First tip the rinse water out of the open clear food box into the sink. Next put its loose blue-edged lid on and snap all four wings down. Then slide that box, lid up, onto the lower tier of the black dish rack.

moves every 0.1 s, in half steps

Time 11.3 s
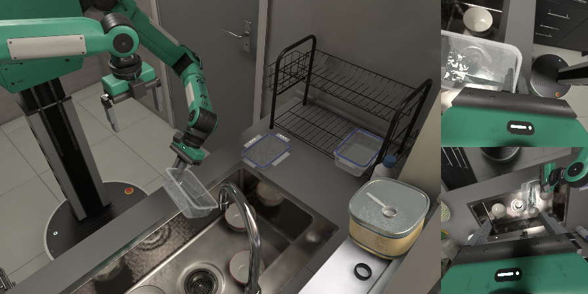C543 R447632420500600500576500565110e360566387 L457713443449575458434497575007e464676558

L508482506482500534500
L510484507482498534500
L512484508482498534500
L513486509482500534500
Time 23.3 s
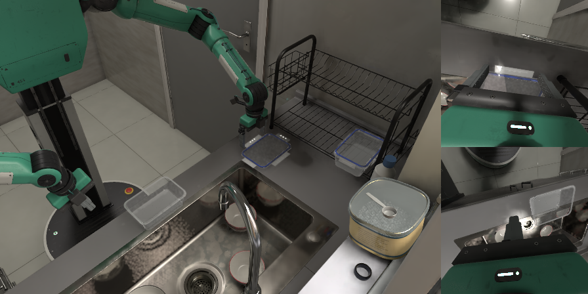C543 R404702407521596520569471566000e316606363 L528735511500600500573500569110e479646583

L497518501
hold
hold
hold
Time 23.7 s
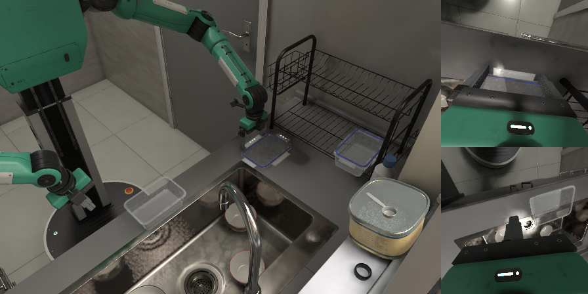C543 R404702407521596520569471566000e316606363 L528737511500600500573500569110e479647583

L497500501501500498460
hold
hold
hold
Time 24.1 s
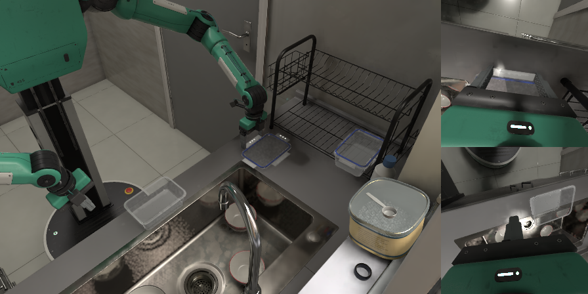C543 R403702407521596520569471566000e316606363 L528737511500600500573500568091e479647583

hold
L498500503
hold
hold
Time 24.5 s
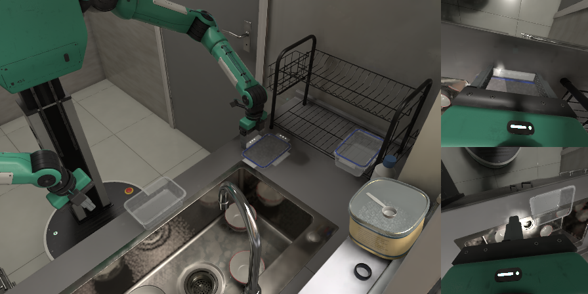C543 R404702407521596520569471566000e316606363 L528737511500600499573500569090e479647583

L498486499
L499466494
L500434486e514472500
L501410481
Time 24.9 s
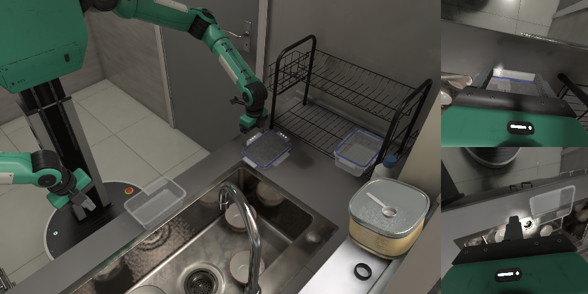C543 R404702407521596520569471566000e316606363 L528731510500600500573499569090e480644584

L501398477
L502398472
L503402468
L503408468
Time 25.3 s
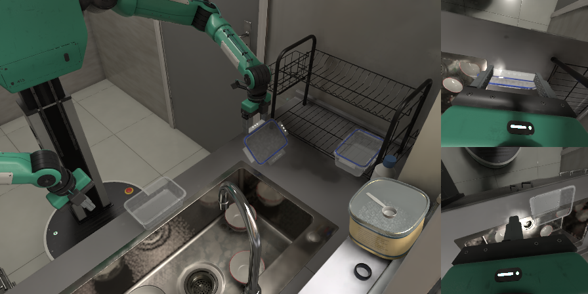C543 R404702407521596520569471566000e316606363 L529710504501600500573499569090e483637584

L501430477
L500450486
L498474492
hold
